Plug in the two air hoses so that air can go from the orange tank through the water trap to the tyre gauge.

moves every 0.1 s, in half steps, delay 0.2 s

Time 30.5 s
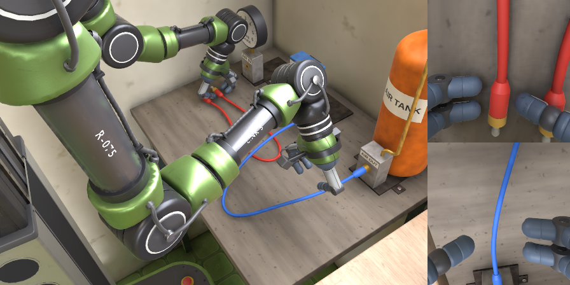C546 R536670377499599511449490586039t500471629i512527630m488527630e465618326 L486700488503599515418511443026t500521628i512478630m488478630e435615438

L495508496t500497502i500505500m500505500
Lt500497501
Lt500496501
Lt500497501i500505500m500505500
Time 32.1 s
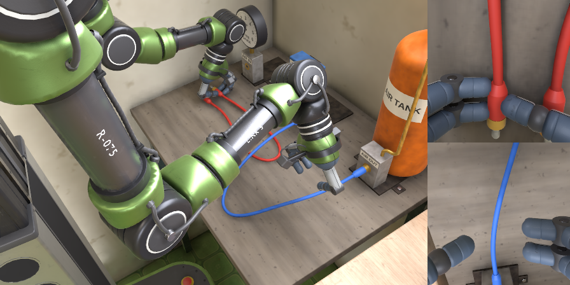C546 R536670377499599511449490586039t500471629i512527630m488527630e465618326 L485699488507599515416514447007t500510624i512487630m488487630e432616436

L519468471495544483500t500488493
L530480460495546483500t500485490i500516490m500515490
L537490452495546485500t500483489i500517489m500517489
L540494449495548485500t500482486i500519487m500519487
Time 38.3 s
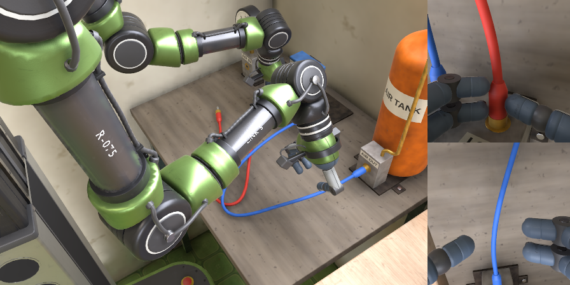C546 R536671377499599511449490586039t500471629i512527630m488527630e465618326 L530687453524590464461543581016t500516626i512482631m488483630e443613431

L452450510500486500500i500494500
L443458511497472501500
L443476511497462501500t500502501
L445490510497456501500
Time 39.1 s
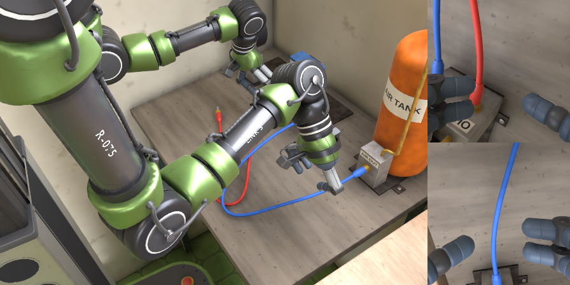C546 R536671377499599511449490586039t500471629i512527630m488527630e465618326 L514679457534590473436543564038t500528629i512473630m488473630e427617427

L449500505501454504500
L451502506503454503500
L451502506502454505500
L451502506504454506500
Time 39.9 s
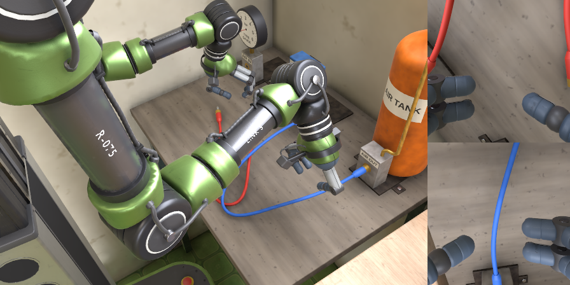C546 R536671377499599511449490586039t500471629i512527630m488527630e465618326 L498680460538592496410538522038t500528629i512473630m488473630e415618422

L453506506506454507500
L455510507507456509500
L457512506507458509500
L460512505507462509500
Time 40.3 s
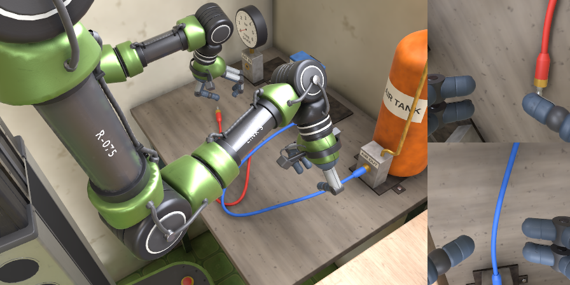C546 R536671377499599511449490586039t500471629i512527630m488527630e465618326 L491681462534594509406534499038t500528629i512473630m488473630e410618420

L465512502506466507500
L471510502506472507500
L478508503505480504500
L485504501505486504500
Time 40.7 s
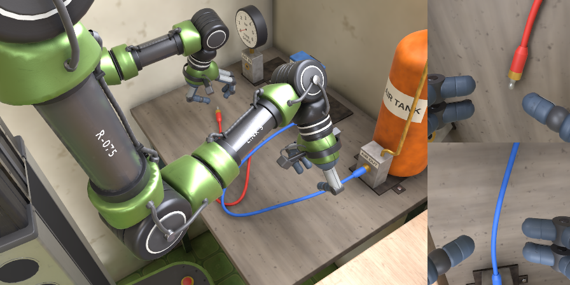C546 R536671377499599511449490586039t500471629i512527630m488527630e465618326 L485683463527595519407530480038t500528629i512473630m488473630e408618419

L489502500
L496500501502496501500
L498500499500498500500
hold
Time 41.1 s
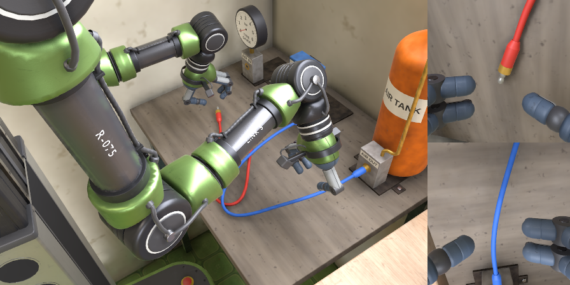C546 R536671377499599511449490586039t500471629i512527630m488527630e465618326 L483684463524595523408529475038t500528629i512473630m488473630e408618418

hold
hold
L499508496499506504500t500495500i500505500m500505500
L502518494499512508500
L505530491499518515500t500498500i500501500m500502500
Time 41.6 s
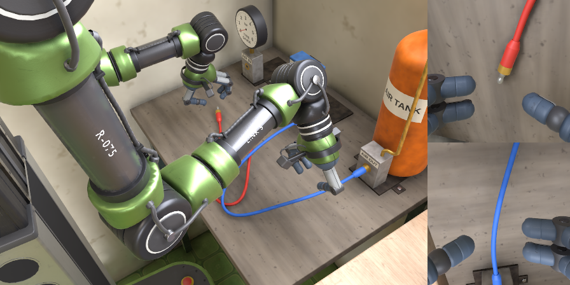C546 R536671377499599511449490586039t500471629i512527630m488527630e465618326 L483684463523595522408529475037t500527629i512474630m488473630e408618419

L510538489498524516500t500494498i500504499m500505499
L511542487497524520500t500499500i500500501m500501500
L509544488497524520500t500493497i500505498m500505498
L505542491498518518500t500502501i500500501m500500501
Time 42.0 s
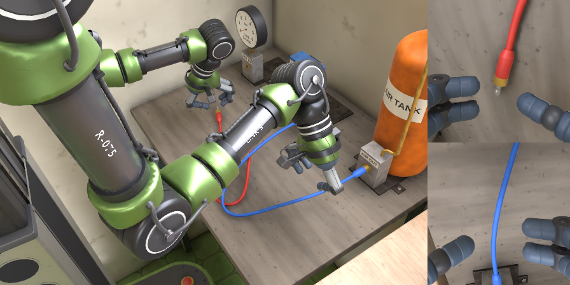C546 R536671377499599511449490586039t500471629i512527630m488527630e465618326 L484690461517597519403520486026t500522628i512478630m488478630e413618421

L503542492497512514500
L501536496498504510500m500498501
L501532498497500508500
L500524500
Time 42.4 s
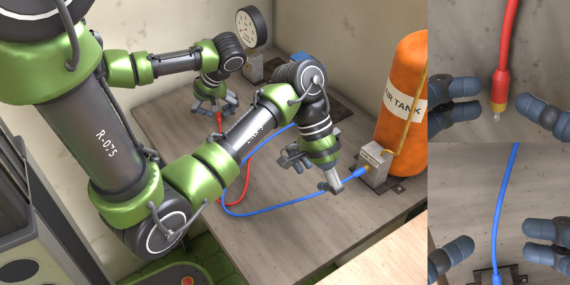C546 R536671377499599511449490586039t500471629i512527630m488527630e465618326 L485697460509598516401510494027t500523629i512478631m488479631e419618423

L500516500499498504500
L498508499
Lt500500501
hold
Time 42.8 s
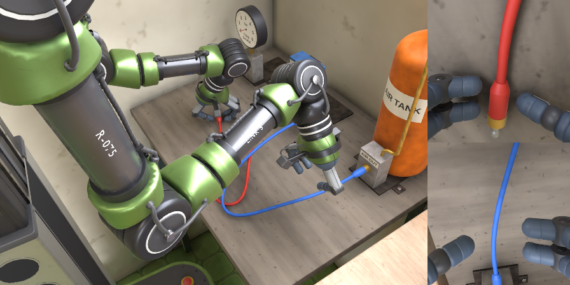C546 R536670377499599511449490586039t500471629i512527630m488527630e465618326 L485700460506599515401507493027t500523628i512478631m488478630e422618424

Lt500501502
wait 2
Lt500497502i500505500m500505500
Lt500496501
Li500505500m500505500
Lt500496501i500505500m500505500
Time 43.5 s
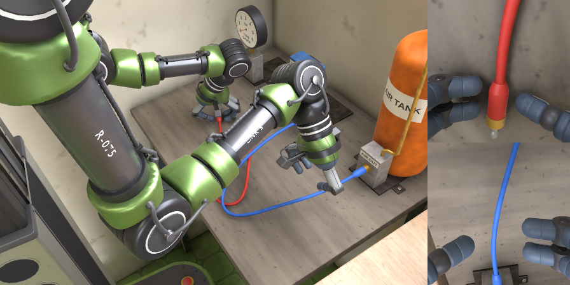C546 R536671377499599511449490586039t500471629i512527630m488527630e465618326 L485700460506599515400507493024t500521629i512480631m488480631e422618424

Lt500496501i500505500m500505500
Lt500496501i500505500m500505500
Lt500496501i500505500m500505500
Lt500497498i500504498m500503498
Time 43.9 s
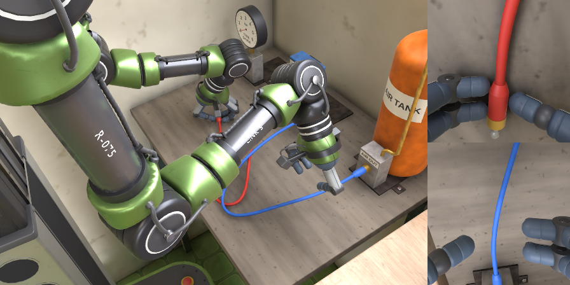C546 R536671377499599511449490586039t500471629i512527630m488527630e465618326 L485701460506599515400507493013t500516628i512486631m488485631e422618424

Lt500487491i500511493m500510493
Lt500479483i500517488m500517488
L498498499501504498500t500478482i500519488m500518488
L498488499503508499500t500480485i500518489m500517490
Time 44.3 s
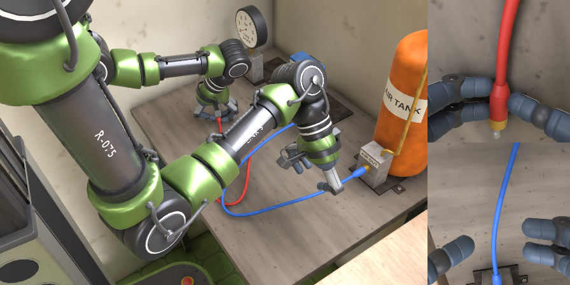C546 R536671377499599511449490586039t500471629i512527630m488527630e465618326 L485701460506599515401507493009t500514627i512488630m488487630e422618424

L496474499504516499500t500484489i500515491m500515492
L499460497506524502500t500486492i500514493m500513493
L498456506505532504500
L503460520507538505500
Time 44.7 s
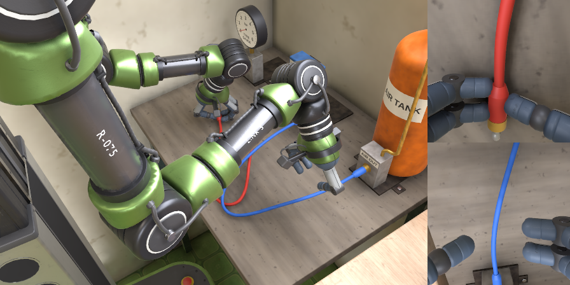C546 R536671377499599511449490586039t500471629i512527630m488527630e465618326 L485699460507598516400508499008t500512626i512488630m488487629e420618423

L505470538508542507500
L509480552509544510500t500484489i500515491m500514492
L511486562510546512500t500485490
L510490565510546514500t500486491i500514492m500513493
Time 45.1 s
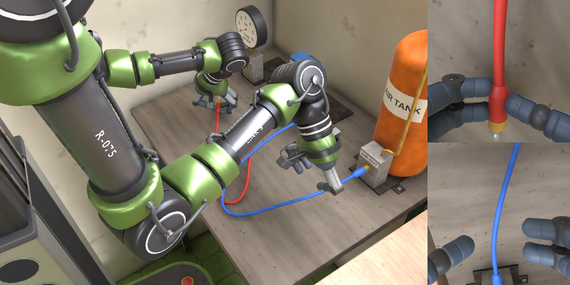C546 R536670377499599511449490586039t500471629i512527630m488527630e465618326 L486693464508598518402504521008t500513626i512487630m488487629e419618423

L511492564509544516500
L509492563508544518500t500483489i500516491m500515492
L511492562510542521500t500481486i500518489m500517490
L512492560510542521500t500484490i500515491m500515492
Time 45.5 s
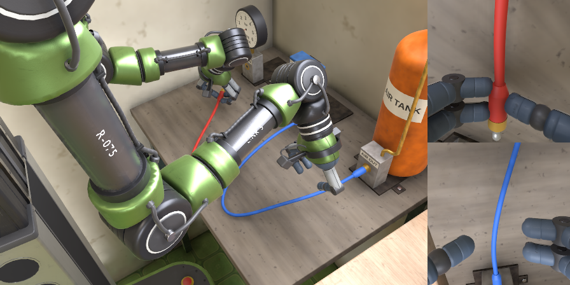C546 R536671377499599511449490586039t500471629i512527630m488527630e465618326 L488691475505598521411495546008t500513626i512487630m488487630e423618425

L512492560511540523500t500486491i500514492m500514493
L512492560510540525500t500485490i500515491m500515492
L512492555510538525500t500486491i500514492m500514493
L514494550508534524500
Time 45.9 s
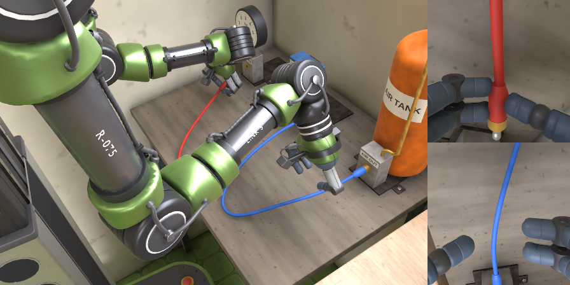C546 R536670377499599511449490586039t500471629i512527630m488527630e465618326 L490690486498597525426482565008t500512626i512487630m488487630e428617427

L515496540509530522500
L519496528508524520500
L519496518506520517500
L519496511504514512500
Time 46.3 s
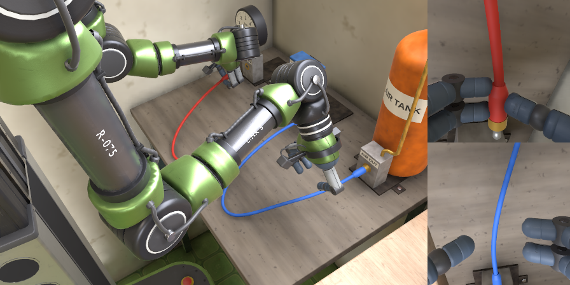C546 R536671377499599511449490586039t500471629i512527630m488527630e465618326 L492689494490594531444469577008t500512626i512487630m488487630e433616430

L512498507504510508500
hold
hold
hold
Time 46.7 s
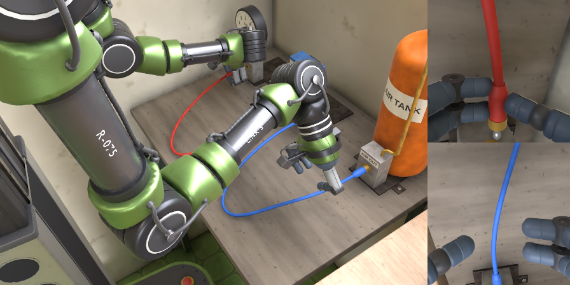C546 R536671377499599511449490586039t500471629i512527630m488527630e465618326 L495689497486593534453463580008t500512626i512487630m488487630e436615431

hold
L502498501499504502500
L507498505499506502500
L511498506499510502500
L511500506499510502500
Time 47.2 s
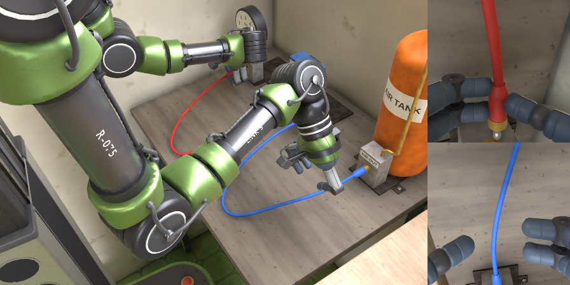C546 R536670377499599511449490586039t500471629i512527630m488527630e465618326 L496689497486593535454463581008t500512626i512487630m488487630e437615431

L512498507
L514498507
L517496511
L517498511
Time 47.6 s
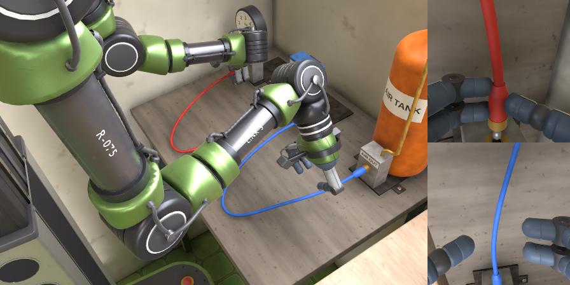C546 R536671377499599511449490586039t500471629i512527630m488527630e465618326 L498689498486593535459463583008t500512626i512487630m488487630e438615432

L517496511
L520496509
L523494513t500483489i500516490m500516491
L523494513t500481486i500518488m500518489
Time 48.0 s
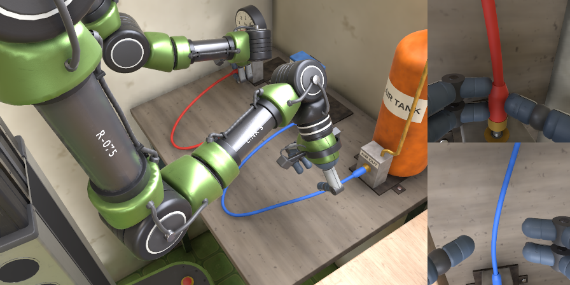C546 R536670377499599511449490586039t500471629i512527630m488527630e465618326 L500689500486593535459462583008t500512626i512487631m488487630e441614433

L525494513t500480484i500520487m500519487
L528492517m500519488
Lt500480485
L521492512
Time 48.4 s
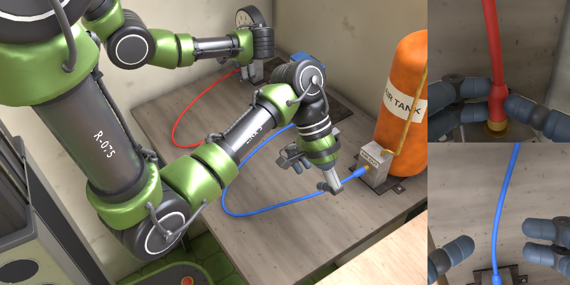C546 R535670377499599511449490586039t500471629i512527630m488527630e465618326 L502689501486593535459462583007t500512626i512487630m488487630e445612435

hold
hold
hold
L514492507
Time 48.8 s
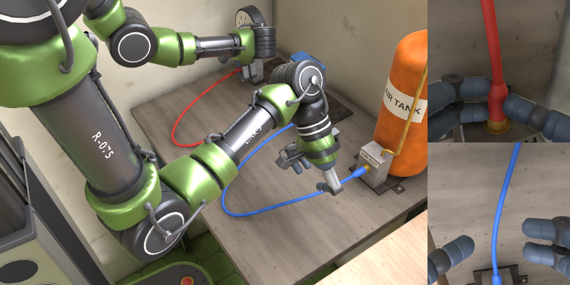C546 R535670377499599511449490586039t500471629i512527630m488527630e465618326 L503689501486593535459462583007t500511625i512487631m488487630e445612435

L508494503
L502496501
L499496497
L497496497
L495498496
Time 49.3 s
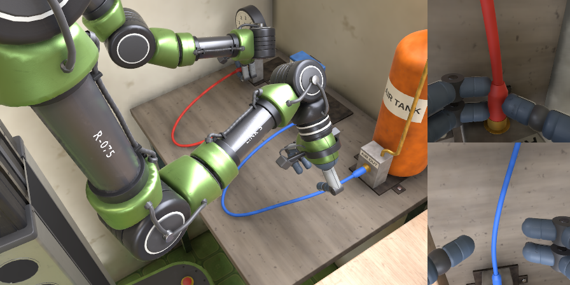C546 R536670377499599511449490586039t500471629i512527630m488527630e465618326 L503689501487593535459463583007t500511625i512487631m488487630e443613434

hold
L495498496
Lt500484489i500518489m500517490
Lt500486491i500516490m500515491
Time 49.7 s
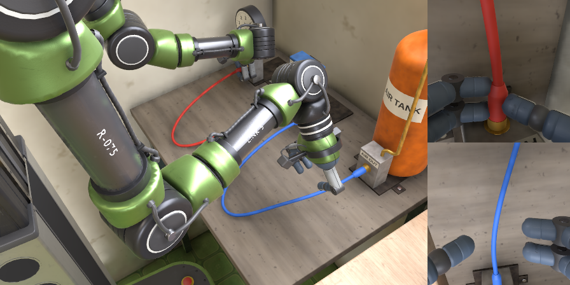C546 R536671377499599511449490586039t500471629i512527630m488527630e465618326 L503689501487593535459463583007t500511625i512487631m488487630e443613434

Lt500484489i500518489m500517490
Lt500482486i500520487m500519488
L495498496t500490494i500511494m500510495
L497498497t500501500i500501500m500501500
Lt500502500i500499500m500499500
L498498499t500502500i500498500m500498500
L497496497t500503499i500497499m500497499
L496488494t500508501i500490499m500491499
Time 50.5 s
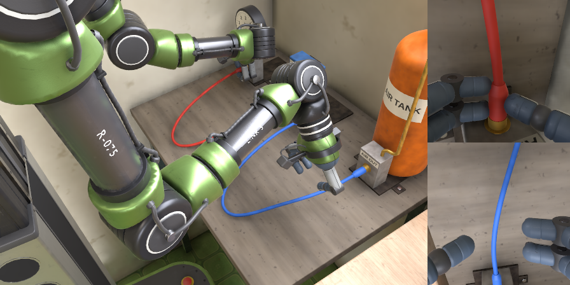C546 R536671377499599511449490586039t500471629i512527630m488527630e465618326 L502689501487593535459463583011t500514626i512485632m488486631e443613434

L493474485t500519504i500482499m500482499
L489454472t500521512i500479508m500479508
L477442458493498495500t500517510
L459438442482494491500t500509507i500492506
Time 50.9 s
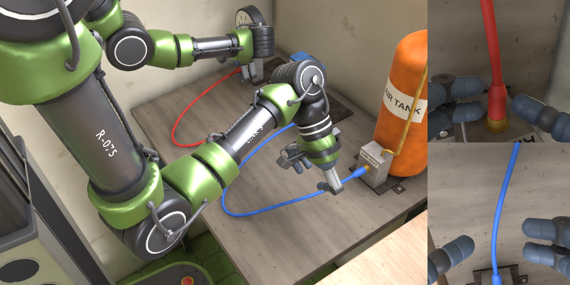C546 R536671377499599511449490586039t500471629i512527630m488527630e465618326 L502686500487593535459463583035t500526628i512473631m488474630e440614432

L439446433469490485500
L430456430462490482500
L427466431461492479500
L432472435463494480500
